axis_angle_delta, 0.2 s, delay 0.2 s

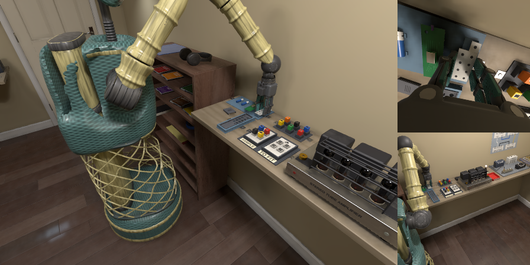R 728 -244 29, 0 0 -100, 34 -94 0, 38. Base. Camera 176 -1065 548, 20 79 -58, 97 -26 -2

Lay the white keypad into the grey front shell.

position: -1.1 -0.3 2.8; gripper: 3.4
base: 0.0 0.0 0.0
